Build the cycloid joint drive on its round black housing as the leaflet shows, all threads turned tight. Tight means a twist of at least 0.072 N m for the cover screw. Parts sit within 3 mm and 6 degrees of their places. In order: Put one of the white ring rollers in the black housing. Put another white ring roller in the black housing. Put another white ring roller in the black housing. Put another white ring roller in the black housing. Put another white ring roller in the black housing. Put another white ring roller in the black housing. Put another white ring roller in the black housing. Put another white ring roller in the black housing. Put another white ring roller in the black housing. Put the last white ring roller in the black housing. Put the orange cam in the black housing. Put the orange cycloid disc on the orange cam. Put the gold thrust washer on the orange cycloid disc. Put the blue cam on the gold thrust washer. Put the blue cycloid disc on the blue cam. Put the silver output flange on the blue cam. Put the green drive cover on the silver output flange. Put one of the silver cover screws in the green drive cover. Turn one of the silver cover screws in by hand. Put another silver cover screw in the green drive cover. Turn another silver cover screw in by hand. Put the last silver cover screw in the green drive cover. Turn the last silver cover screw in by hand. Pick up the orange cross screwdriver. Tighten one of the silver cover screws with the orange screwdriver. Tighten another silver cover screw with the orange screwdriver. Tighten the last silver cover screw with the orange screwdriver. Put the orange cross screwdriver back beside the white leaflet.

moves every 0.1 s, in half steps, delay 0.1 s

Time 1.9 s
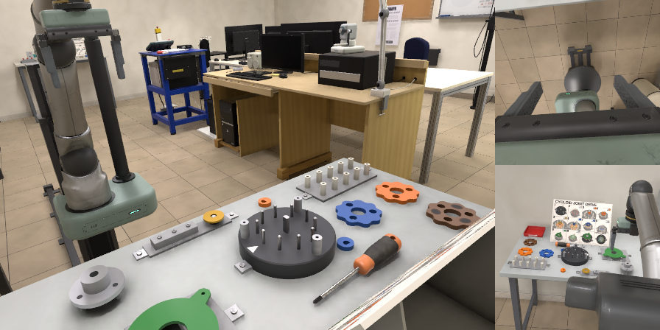C524 R421524417500600500419500441110e372510479

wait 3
Re497490505
hold
R500502500e493482508
Re492478509
Re491474511
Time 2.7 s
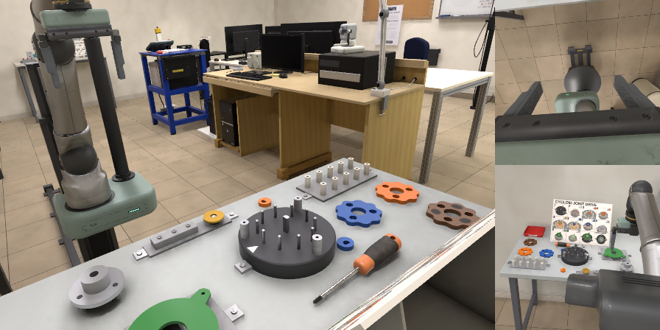C524 R421525417500600500419500441110e371508480

Re491472511
Re491470511
Re491468511
Re491464511
Re491462511
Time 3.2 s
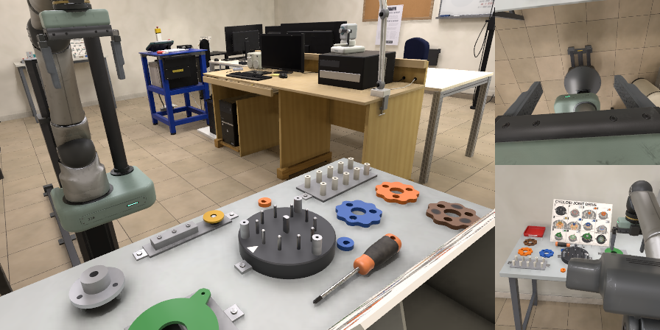C524 R421525417500600500419500441110e368498483

Re491460511
Re493460512
Re494458510
Re492456509
Re492456509
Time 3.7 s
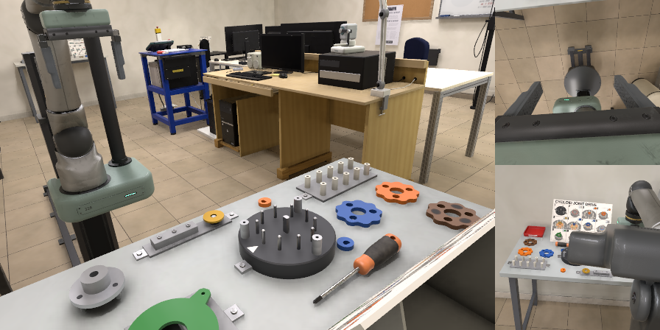C524 R421525417500600500419500441110e366486486

Re493456508
Re496456507
Re497456505
Re497458505
Re496458502
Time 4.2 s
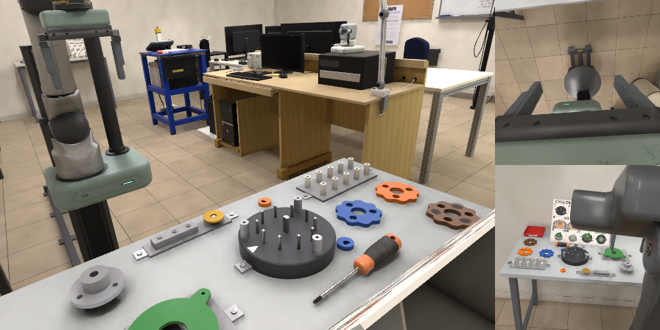C524 R421525417500600500419500441110e365474488

Re496458502
Re499458502
Re499458502
Re500458500
Re500458500
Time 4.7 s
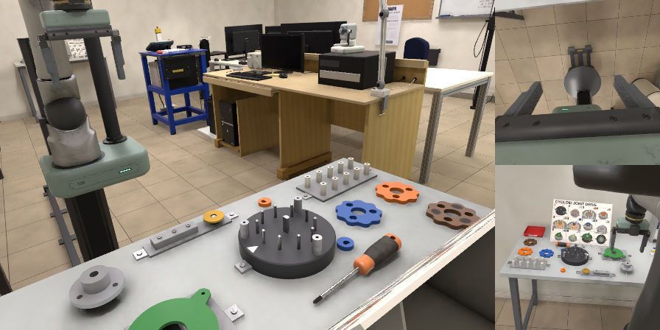C524 R421525417500600500419500441110e365463488

Re501458498
Re501458498
Re504460498
Re504462498
Re503462495
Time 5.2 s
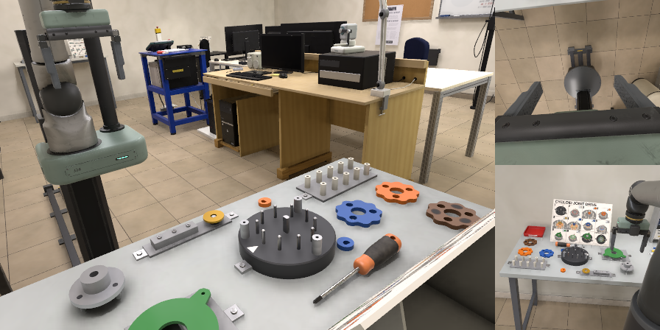C524 R421525417500600500419500441110e366451487

Re503462495
Re504462493
Re503466495
R500498500e505472496
Re504478498
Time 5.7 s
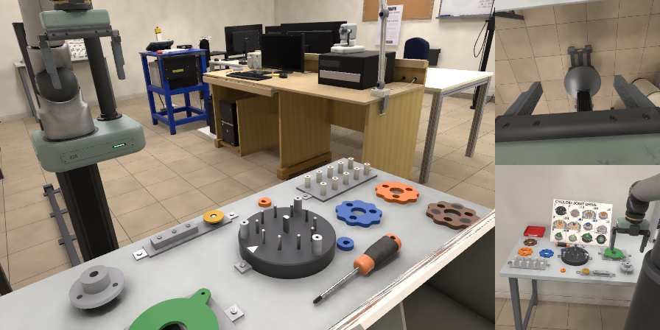C524 R420525417500600500419500441110e367442485

Re502480497
Re502484497
Re502486497
hold
R500498500e501492498
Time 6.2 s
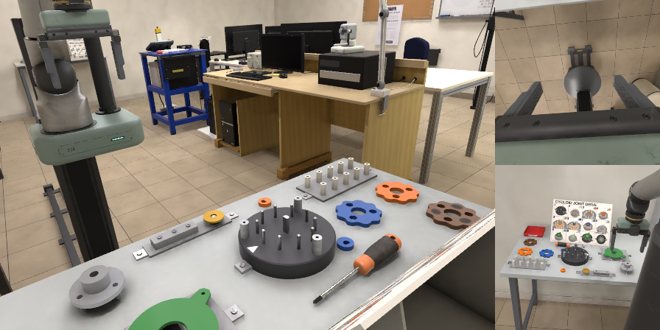C524 R421525417500600500419500441110e367438485

hold
R500498500
hold
hold
B502500500
B511500500
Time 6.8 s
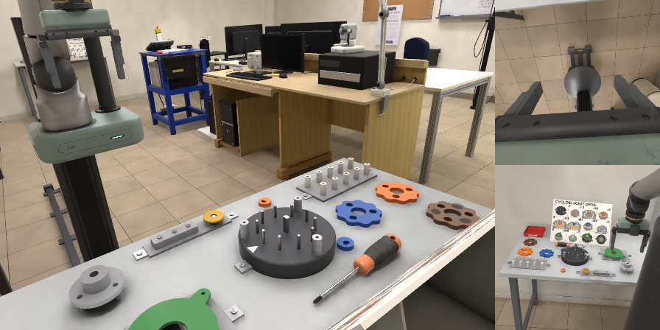C524 R421524417500600500419500441110e368437484

B525500500
B539500500
B550500500
B556500500
B556500500
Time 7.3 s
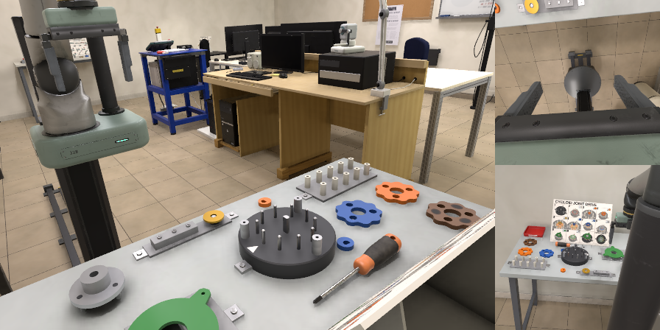C524 R432524402500600500419500441110e381437467

B551500499
B541500499
B528500500
B513500500
hold
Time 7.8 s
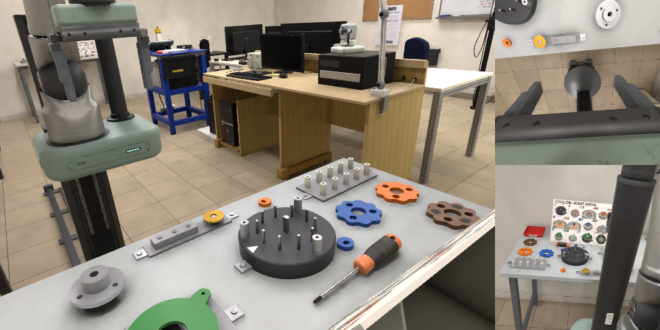C524 R445525383500600500419500441110e392437451

hold
hold
hold
hold
E500501
E506514
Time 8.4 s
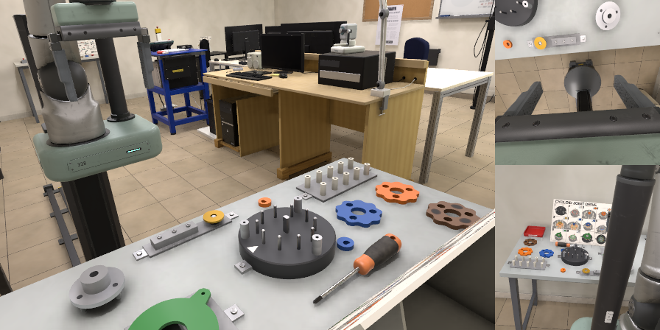C524 R445524383500600500419500441110e392437451

E517542
E530574
E539596
E541599
E534581
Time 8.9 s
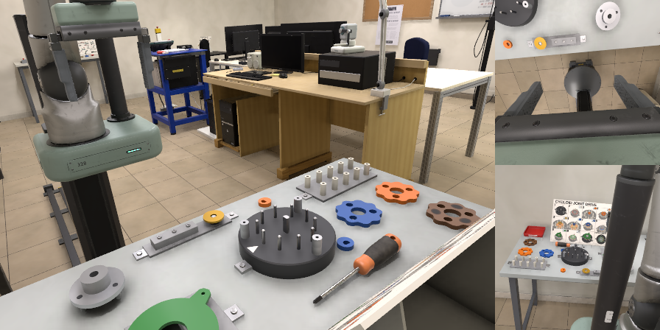C524 R445524383500600500419500441110e392437451

hold
hold
hold
hold
hold
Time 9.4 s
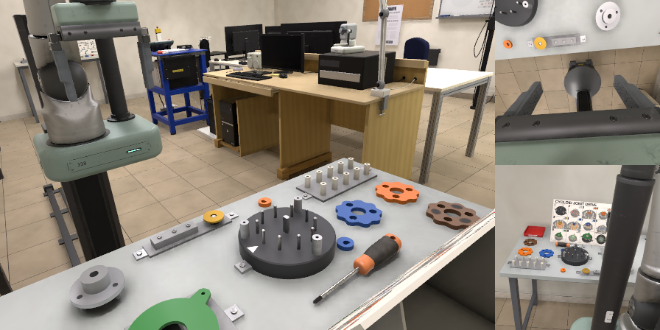C524 R445524383500600500419500441110e392437451

hold
hold
R521510504
R544522509
R571536512
R587544516
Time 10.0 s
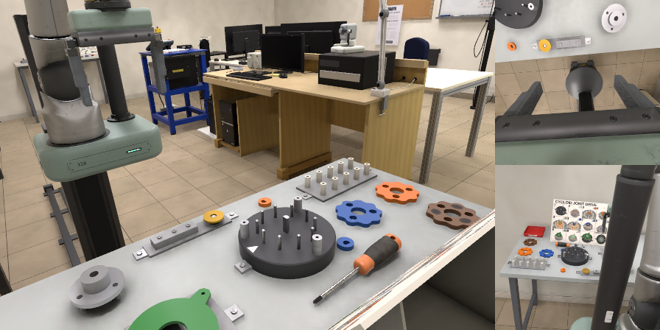C524 R454529385500600500419500441110e397439448

R595548519
R599550520
R599550520
R599550517
R598550519
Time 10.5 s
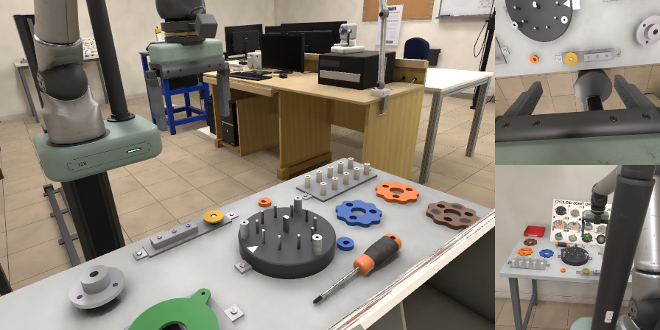C524 R478541390500600500419500441110e410446441

R597548520
R585542518
R572536514499502499500
R553526509
R533518506
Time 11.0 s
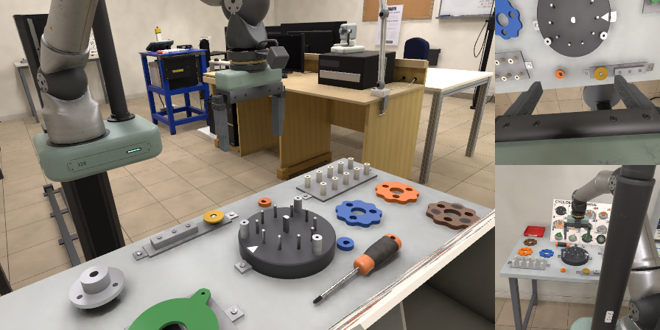C524 R502553395500600500419499442110e430459436

R514508502
hold
hold
R500500500
R503502503500502500460
R520512514500512500460
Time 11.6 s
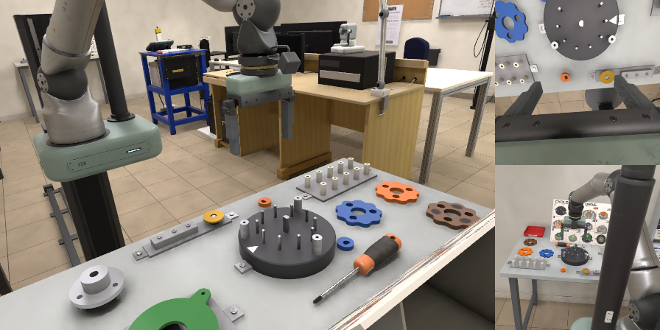C524 R504554395500600500419500442110e432460436

R540524527500524500460
R563538544500538500460
R579548556500550500467
R589552563500556500500
R589556563500556500500
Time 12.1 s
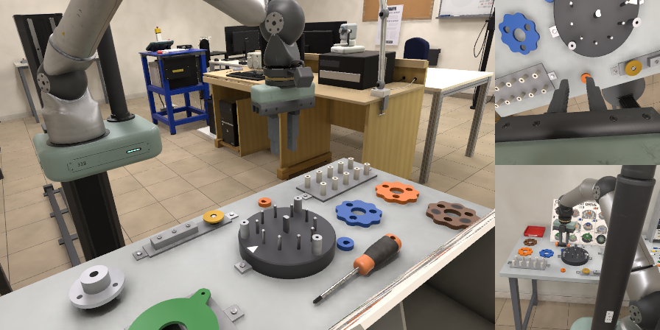C524 R520564406500600500404500472026e446472441

R582564559501556499500
R572572552501554499500
R550582534499534499500
R527584518
R509566505
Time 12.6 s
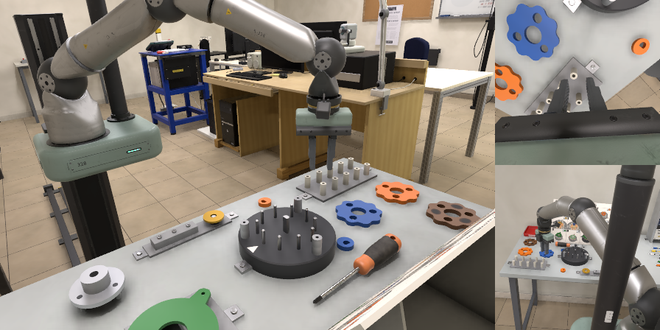C524 R538583419499600500401499513026e460492447

R501542501
R500522500
hold
hold
hold
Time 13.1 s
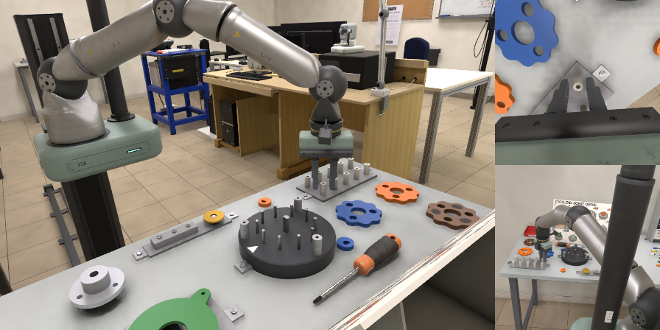C524 R539591419500600500401500513026e461495447

hold
R497500497
hold
R500500497
R501500499500500500474
hold
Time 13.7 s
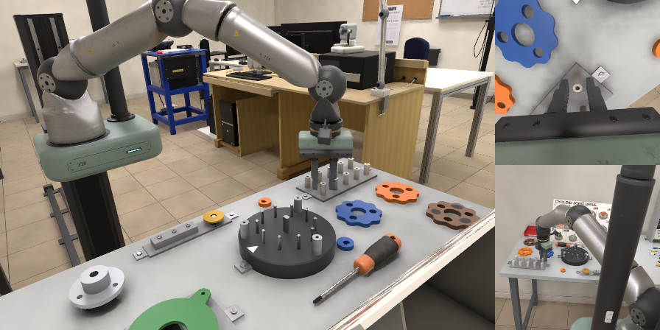C524 R539591419500600500401500513014e461494446

hold
hold
R500496500
R500476500
R497452497
R490426488
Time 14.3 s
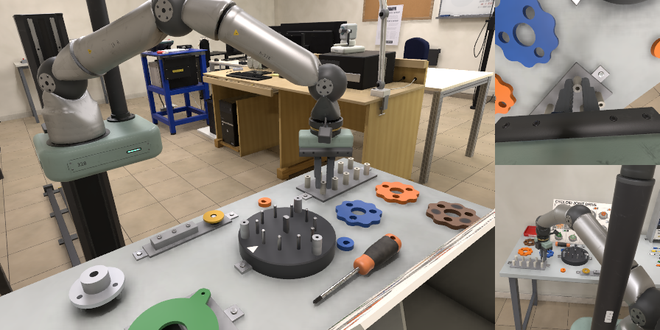C524 R539589419500600500401500513013e461493447

R480414472
R462434444
R446468421501500501500
R438490408
R437498410
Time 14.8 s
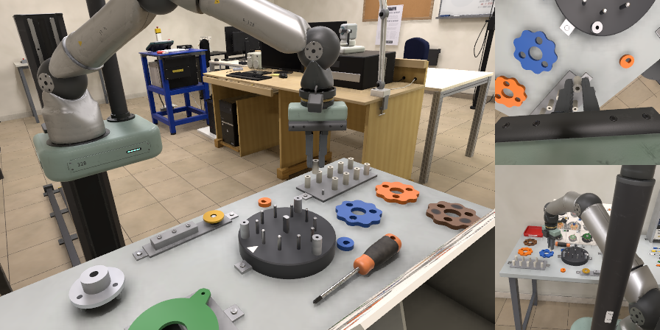C524 R530572407500600500401500513013e453482442

R443504421
R455512435
R475520462
R490526488
R497518497
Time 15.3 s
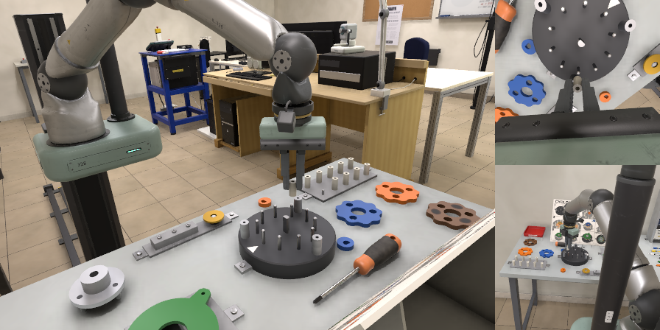C524 R517575388500600501401500513013e448480432

R499506499
hold
hold
hold
hold
R501502499
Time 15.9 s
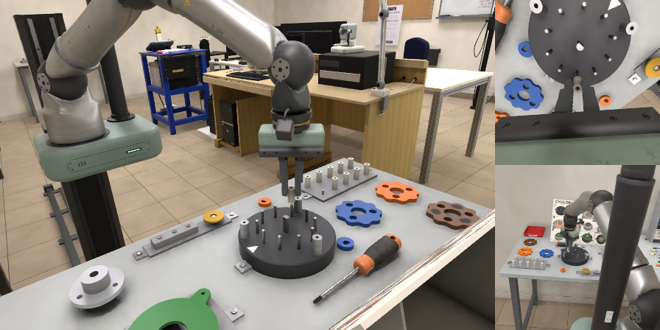C524 R517577388500600500401500513013e448480432

R501506499
R500522500
R500536500
R500538500
R500532500
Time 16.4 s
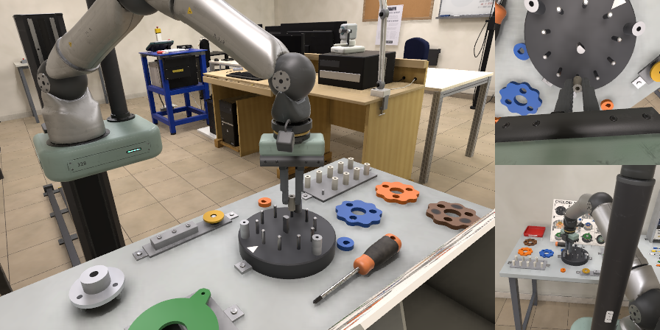C524 R517582388500600500401500513013e449483432

R500518500
hold
hold
R500502500500500500510
R500502500500500500507
hold
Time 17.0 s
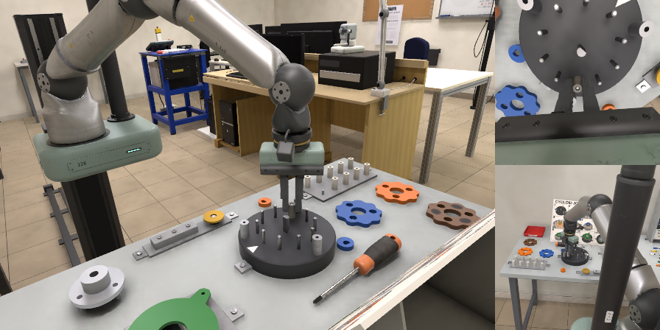C524 R517585388500600500401500513013e450485431

hold
R501484501
R501458501
R509446525500488500500
R523456569500464500500
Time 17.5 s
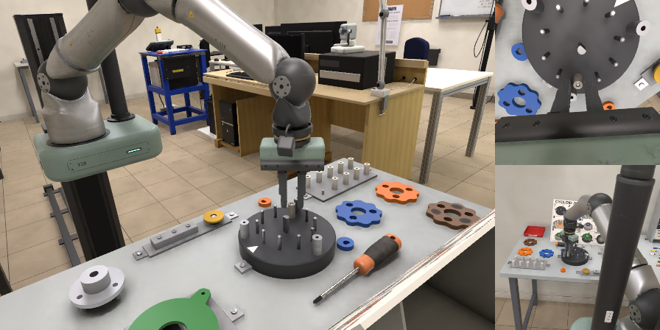C524 R517582388500600500401500513020e449483432

R535474602500446500506
R539490615500438500500
R541502616500434500500
R540514618500430500500
R533534598500444500500
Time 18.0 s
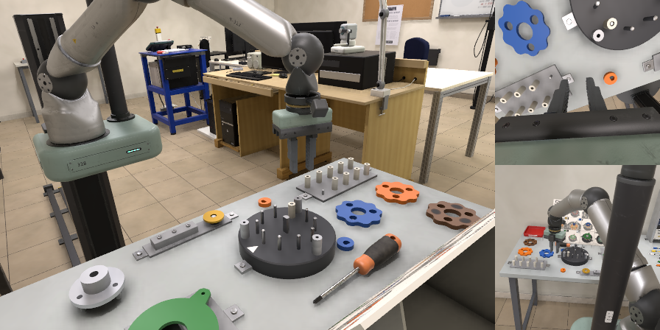C524 R526575414500600500406500465026e450477442

R521564562500470500500
R512572531
R503558511500498500500
R499532501
R499514499
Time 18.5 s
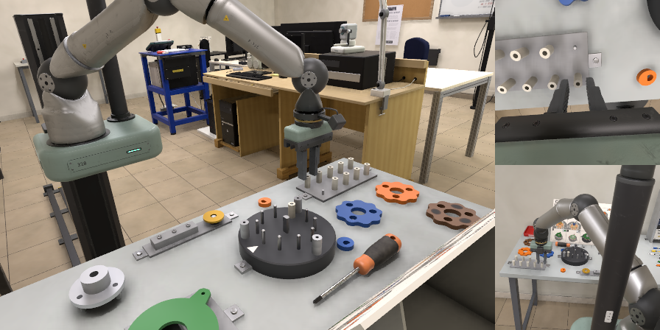C524 R531591429500600500420500440026e456484447

hold
R500500500
hold
R500500500500500500474
hold
hold
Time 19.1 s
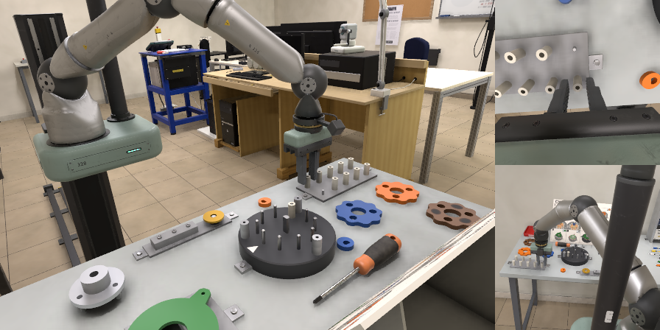C524 R531591429500600500420500441013e456484447

hold
R500484500
R500456500
R493428487
R481412465
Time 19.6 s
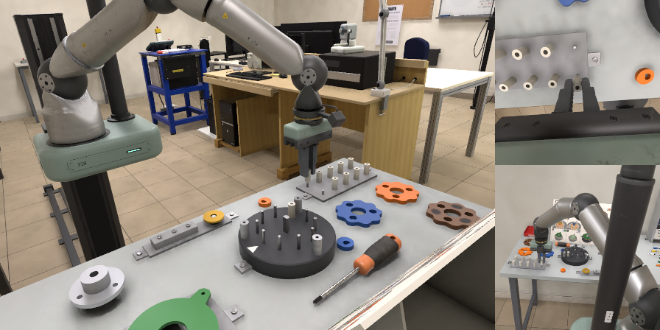C524 R531583428500600500420500441013e454480447

R467424436
R451460409
R442488392
R439498387
R442502392
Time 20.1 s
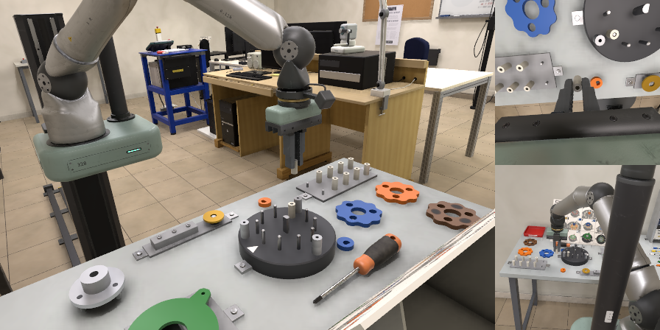C524 R519572407500600500420500441013e445472439

R448506404
R462514430
R481526465
R494536489
R500542497
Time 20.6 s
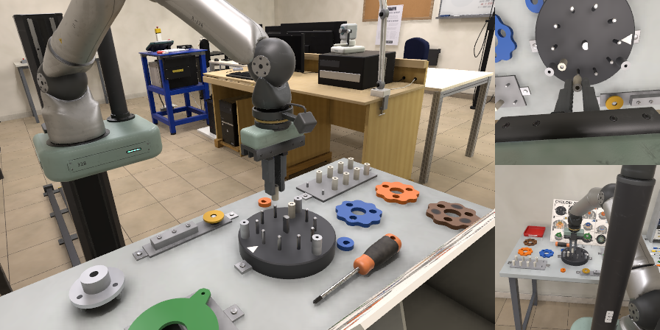C524 R509577388500600500420500441013e441475428

R500542500
R500538500
R500528500
hold
R500502500
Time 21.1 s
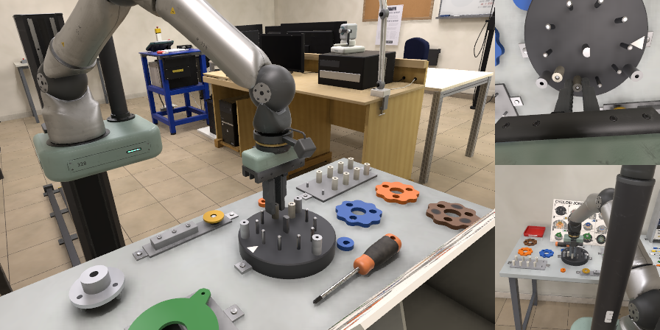C524 R509585388500600500420500441013e443478426

hold
hold
R500502500500500500510
R500502500500500500507
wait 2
R500486500
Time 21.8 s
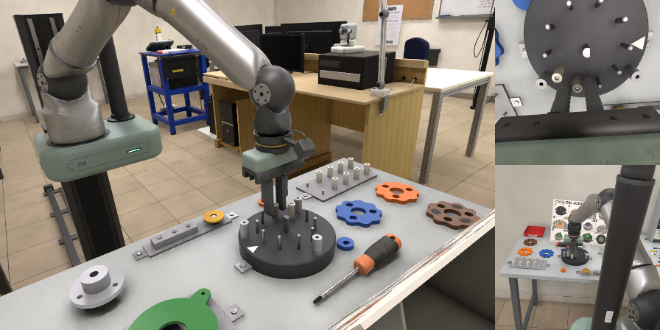C524 R509586388500600500420500441020e443478426

R501462501
R517448517
R546454544
R570472569501500501506
R581488580
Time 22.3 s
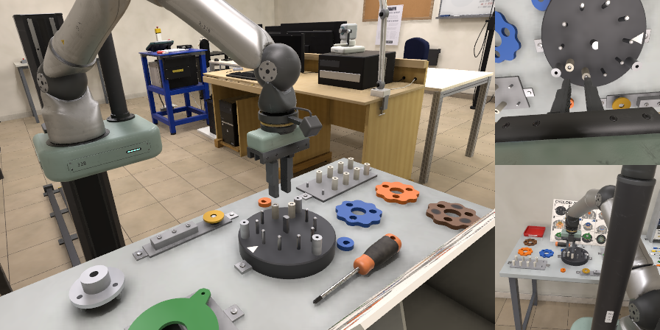C524 R514577392500600500420500441020e443475430

R587498583
R585502584
R584508583
R581518580
R565540565
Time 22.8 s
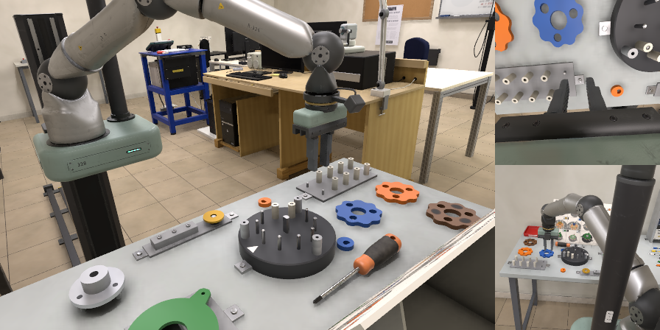C524 R539576417499600500420500441026e459491443

R541564539
R519568515
R506554506
R501530501
R500512500
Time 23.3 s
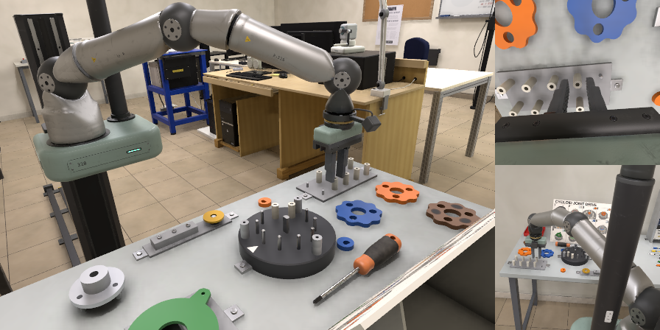C524 R547591425499600501420500441026e464503446

hold
hold
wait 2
R500500500499500499474
hold
hold
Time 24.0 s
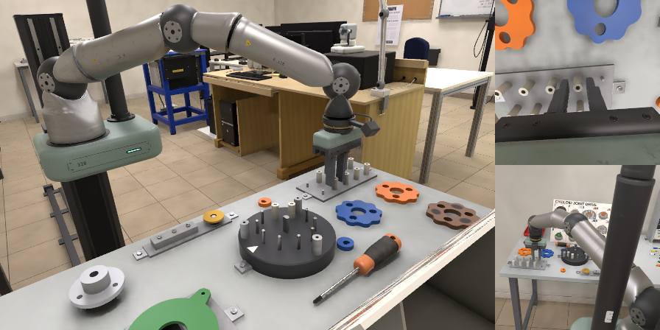C524 R547591425500600500420500441024e464503446

hold
R500484500
R500458500
R490430490
R473412474
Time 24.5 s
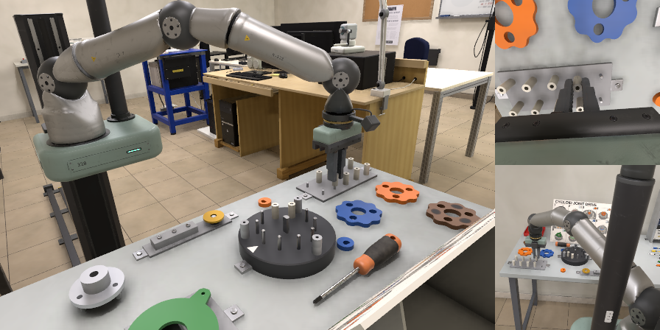C524 R546585425500600500420500441013e462497446

R448422450
R425458428
R410488414
R407498412e445448450
R406500413
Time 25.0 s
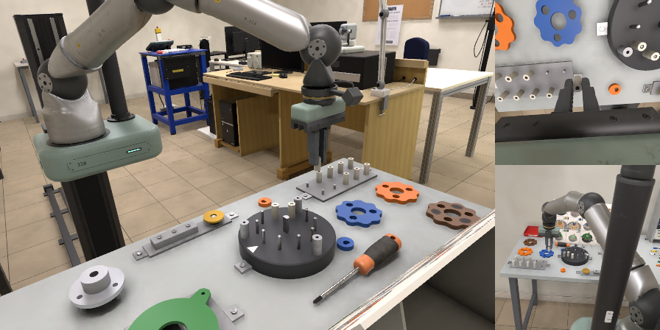C524 R531572410501600500420500441013e451481439

R407500414
R412502419
R420504424
R441512443
R470526471
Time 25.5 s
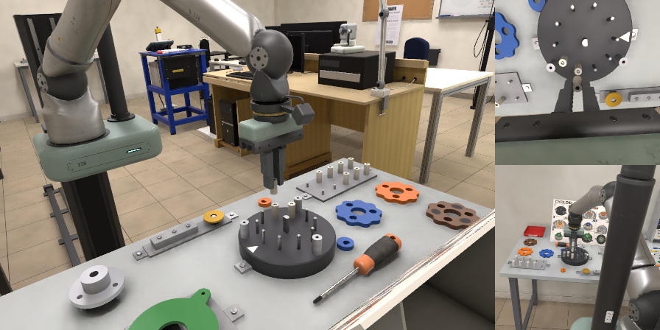C524 R505573385501600500420500441013e436471426

R490538490
R499542499
R500542500
R500538500
R500528500
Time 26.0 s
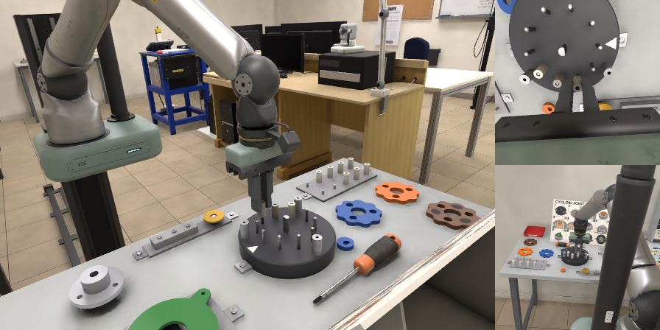C524 R502583383500600500420500441013e439476424

hold
hold
R500502500501500501510
R500502500501500501507
hold
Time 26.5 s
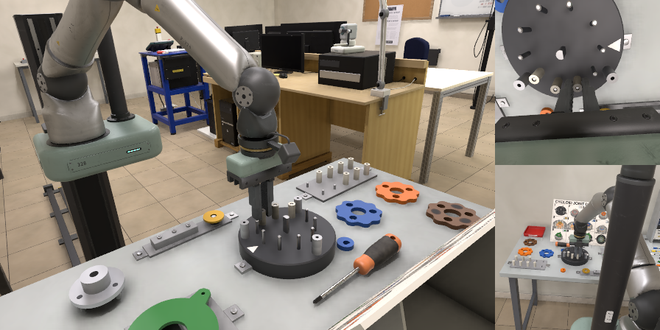C524 R502585383500600500420500441018e439476423

hold
R500496500
R501476501
R504454507500498500500
R523450533499486499500
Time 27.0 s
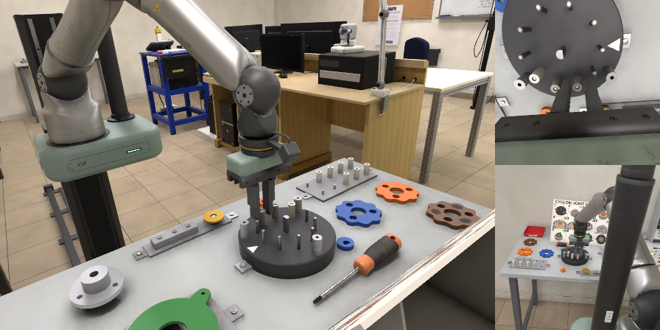C524 R502584383500600501420500441020e439476424

R547460564500472500506
R563478585500464500500
R566494593500462500500
R566500596500460500500
R569500596500460500500
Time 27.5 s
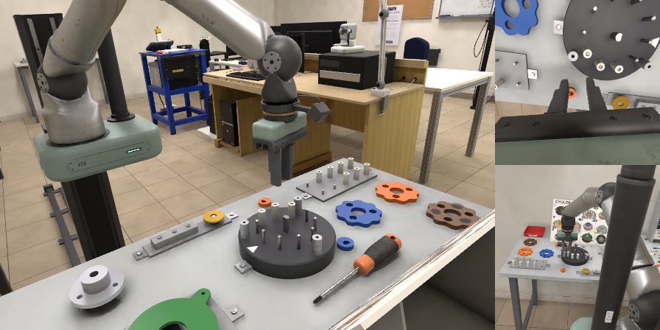C524 R517575403500600500440500420026e444474434

R566500593500460500500
R567504595500458500500
R567514592500458500500
R560530585500460500500
R540554557500474500500
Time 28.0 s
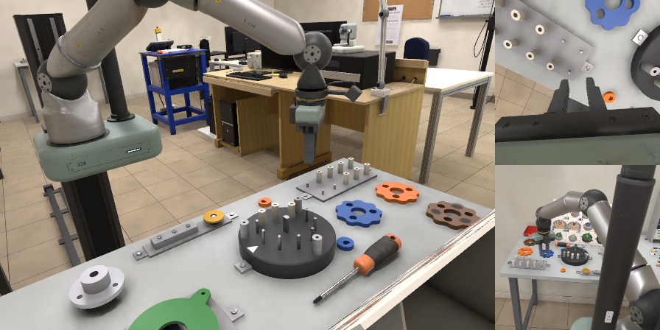C524 R533576426500600500472500404026e452481442

R519568529
R509560508
R503542503
R500520500
hold
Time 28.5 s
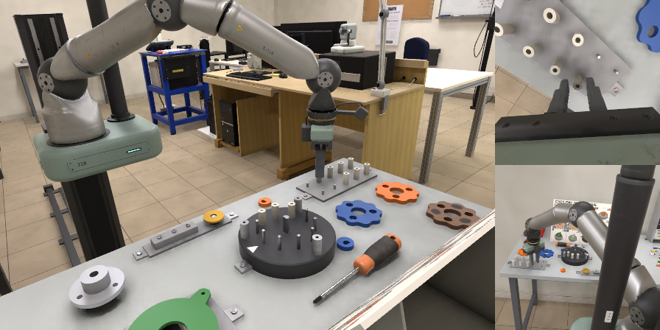C524 R539591435499600500483500401026e459492445

hold
hold
hold
R500500500500500500474
hold
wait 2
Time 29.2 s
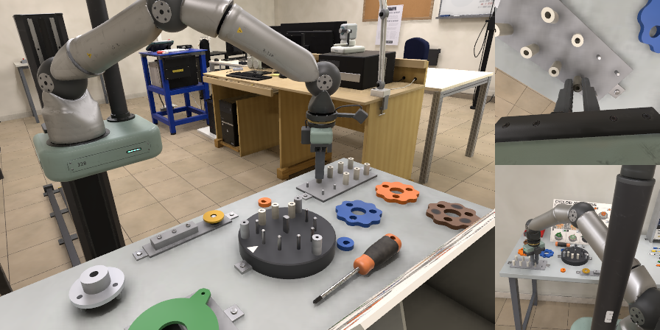C524 R539591435500600500483500401013e459492445

R500486500
R500460500
R493432490
R481412471
R465422444
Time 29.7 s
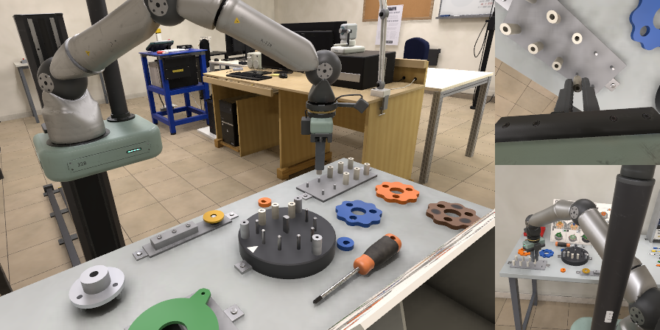C524 R538581433500600500483500401013e455484444

R446456418
R435488402
R433498397
R433500397
R433500397
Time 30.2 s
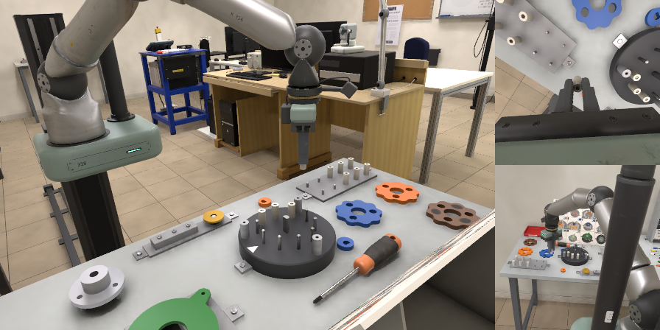C524 R524572412500600500483500401013e445475434

R431500398
R431500398
R437500404
R443504412
R460514437
